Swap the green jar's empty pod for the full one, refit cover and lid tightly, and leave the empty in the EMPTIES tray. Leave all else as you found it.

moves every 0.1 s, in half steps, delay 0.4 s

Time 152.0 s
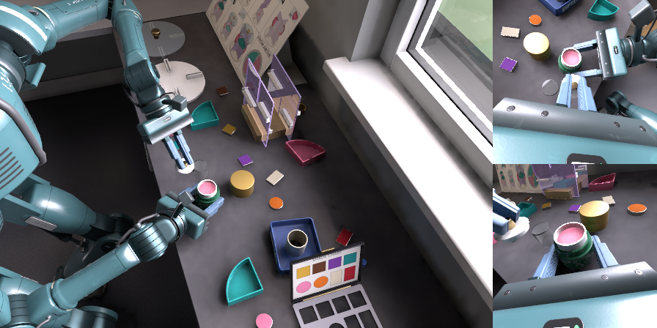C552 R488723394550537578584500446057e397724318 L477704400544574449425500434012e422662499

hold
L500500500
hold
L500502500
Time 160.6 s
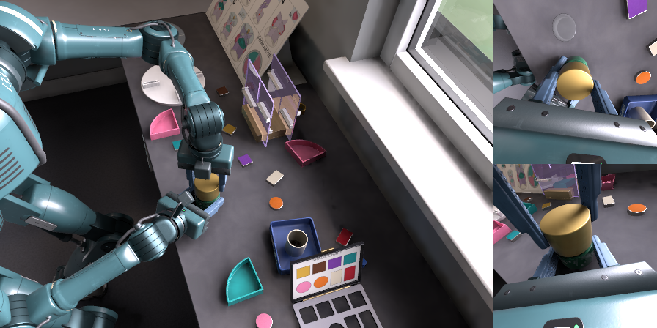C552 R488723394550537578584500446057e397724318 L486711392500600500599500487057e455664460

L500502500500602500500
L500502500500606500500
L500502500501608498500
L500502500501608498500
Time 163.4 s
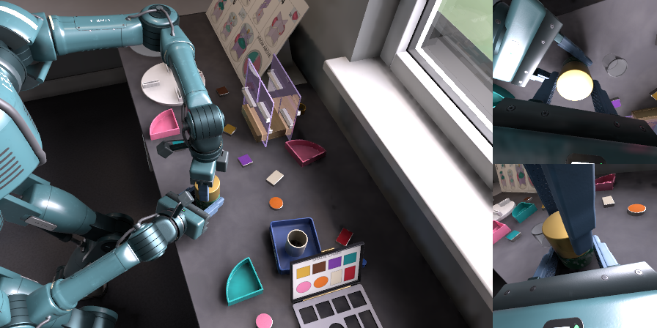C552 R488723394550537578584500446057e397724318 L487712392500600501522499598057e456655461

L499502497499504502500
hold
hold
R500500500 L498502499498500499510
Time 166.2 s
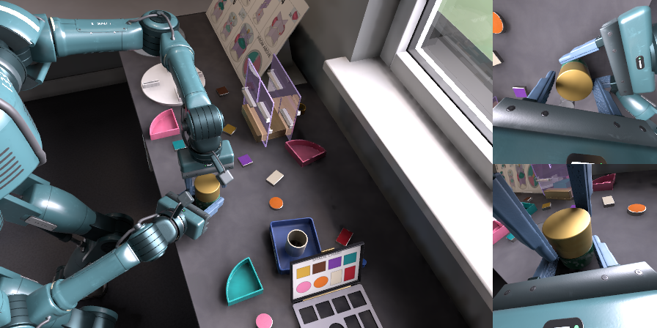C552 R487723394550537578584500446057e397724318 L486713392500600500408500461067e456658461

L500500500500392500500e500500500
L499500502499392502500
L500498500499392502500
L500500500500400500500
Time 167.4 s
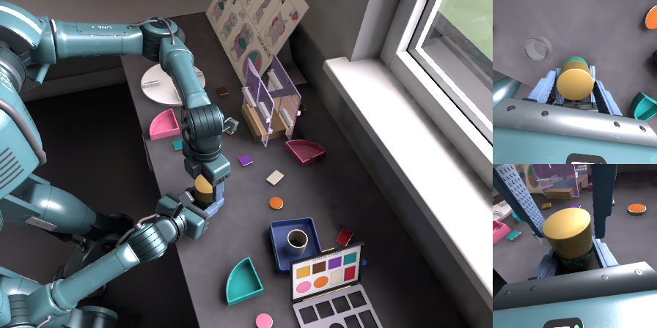C552 R487723394550537578584500446057e397724318 L486712392500600500564500424067e455662461

L500500500500544500490
L500500500500584500500
L500500500500604500500
L500500500501608498500
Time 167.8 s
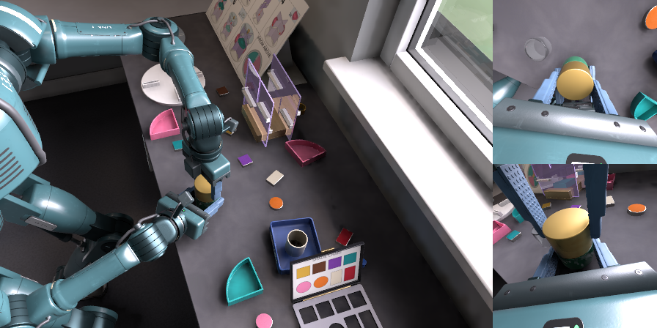C552 R487723394550537578584500446057e397724318 L486712392500600500565500424057e455662461

L500500500501608498500
L500500500500608500500
L500500500500608500500
L500500500501608498500
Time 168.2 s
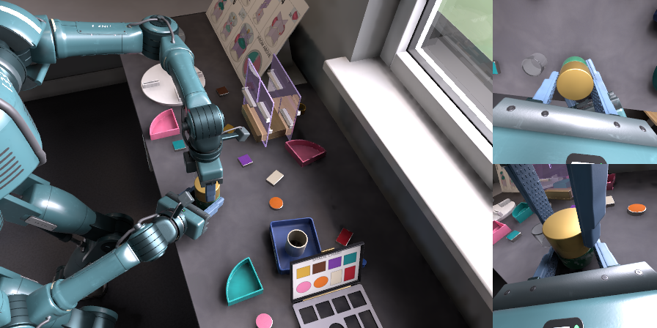C552 R487723394550537578584500446057e397724318 L486713392500600500519500402057e455661461

L501500498501608498500
L501500498501608498500
L501500498500608500500
L500500500500608500500
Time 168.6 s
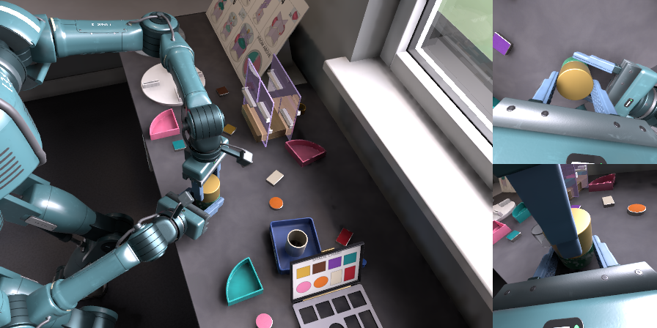C552 R488723394550537578584500446057e397724318 L486713392500600500443500418057e456659461

L500500500501608498500
L500500500499608497500
L500500500500608500500
L500500500500608500500
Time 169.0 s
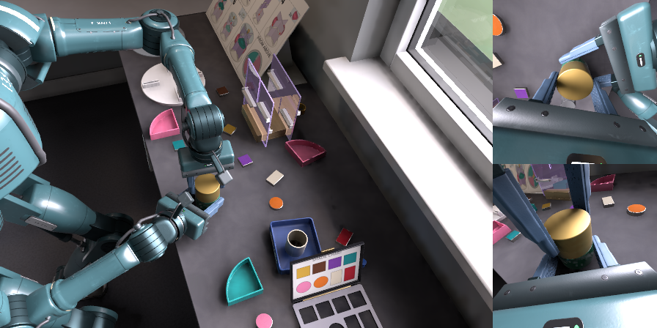C552 R488723393550537578584500446057e397724318 L486713392500600500402500482057e456658461

L501500498501608498500
L498500499499608497500
L498500499500608500500
L498502499500608500500
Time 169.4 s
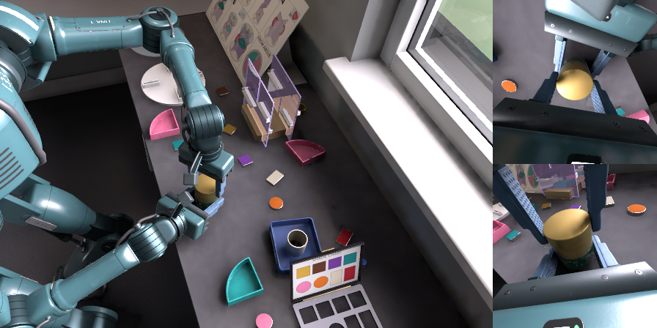C552 R487723393550537578584500446057e397724318 L487713392500600500418500558057e456656461

L500500500500608500500
L500500500500602500500
L500500500500568500500
hold
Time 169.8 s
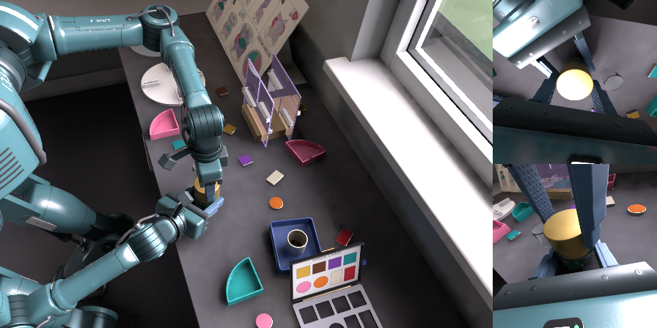C552 R487723394550537578584499446057e397724318 L486713392500600500483500599057e456655461

hold
hold
L500500500500506500515
hold
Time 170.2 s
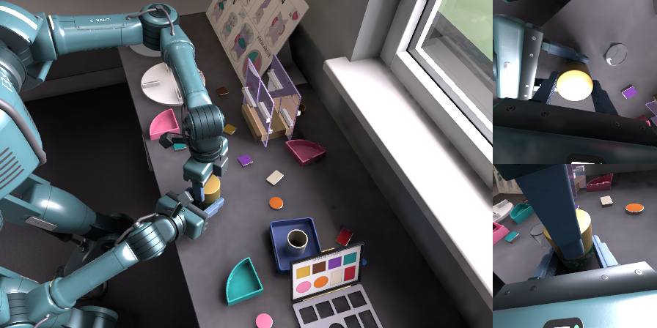C552 R488723393552537577583500444057e396724319 L487713392500600500546500589058e456654461

hold
hold
hold
hold
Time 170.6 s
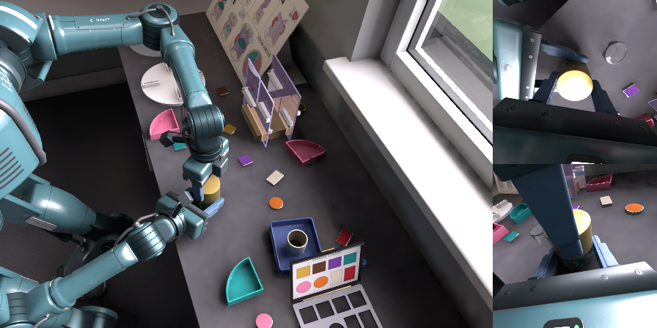C552 R487723394551537578584500445057e396724319 L487713392500600500548500588062e456654461

L499480502498500499513
L496444505497500496500
R500500500500500500521 L487432514491500491500
L476448526483500485500
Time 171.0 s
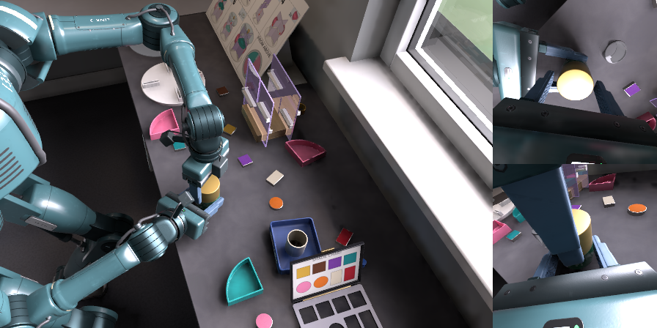C552 R487723394549537578585500447057e397724318 L486713392500600500549500587072e456654461

R494492490 L467468537476500480500
R482480472 L465474541474500476500
R473470459499500502500 L463476540472500476500
R470462455496500505500e485500480 L463474540472500476500
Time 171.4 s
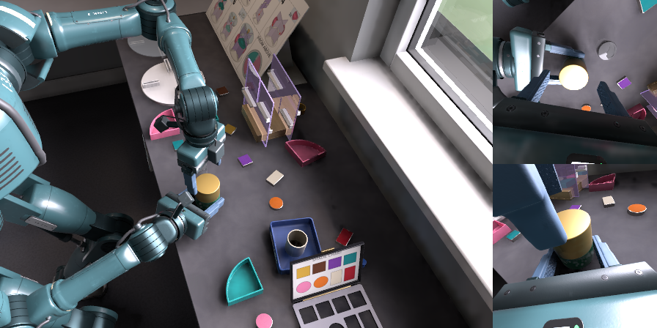C552 R487723393550537579585500447064e397724318 L485703394504600495549502587085e455650465

R472454456490500506500 L464474543474502476500
R472446456485500508500 L464474543474502476500
R474438457479500512500 L463474540471500477500
R473434459477500516500 L462474542471500477500
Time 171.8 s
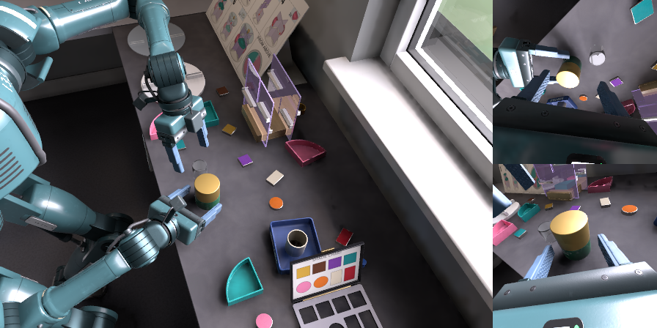C552 R483719387549538578585500447078e395724314 L477697403522595476550510586085e442651484

R480448468481500513500 L471478533480500482500
R490474484 L486488516491500491500
hold
R500500500500500500500
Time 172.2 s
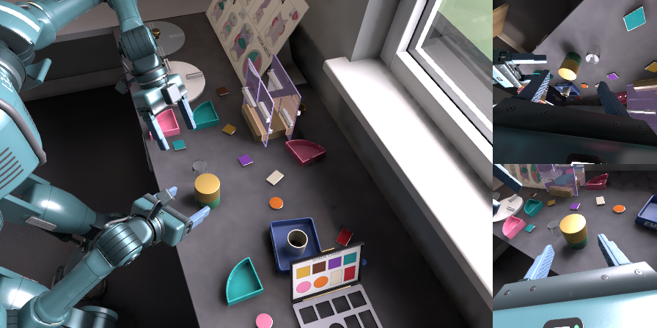C552 R478706378546551573585500447078e398723310 L469691412537582457553519583085e420652501

hold
hold
R502502501
hold
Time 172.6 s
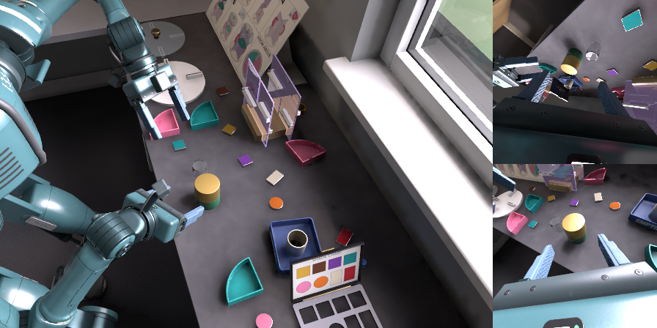C552 R476701375544558569584500446078e406721309 L467689415542577452555521581085e406650507

hold
hold
hold
hold
hold
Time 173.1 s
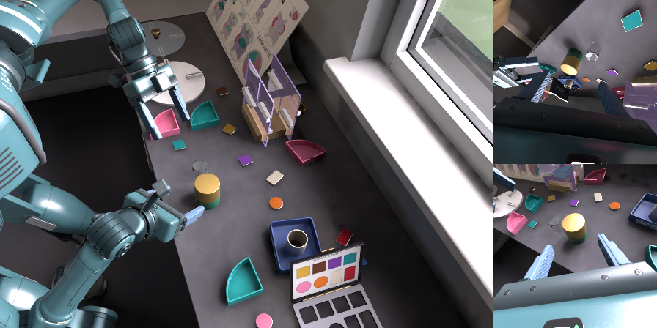C552 R476701375544557569584500446078e406721309 L467689415542577452555521581085e406650507

hold
hold
hold
hold
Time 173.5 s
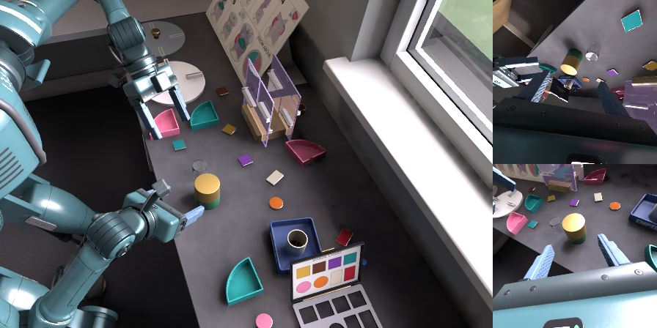C552 R476701375544557569584500446078e406721309 L467689415542577452555521581085e406650507

hold
hold
hold
hold
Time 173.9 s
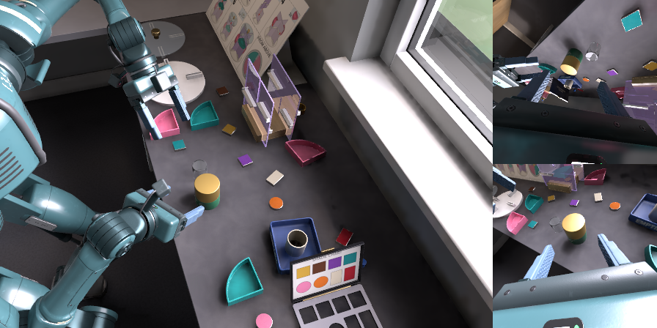C552 R476701375544557569584500446078e406721309 L467689415542577452555521581085e406650507

done
